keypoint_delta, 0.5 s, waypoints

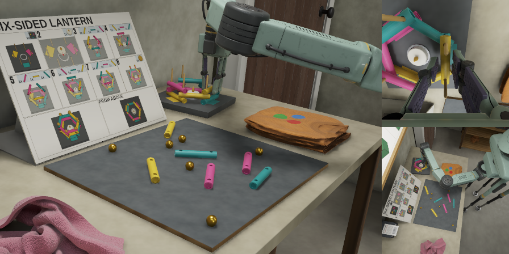R 88 346 1363, 0 100 0, 89 0 -45, 25. Base. Camera 415, 3 33 94, 100 -8 0

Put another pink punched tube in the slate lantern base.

R500457499500499500500500500
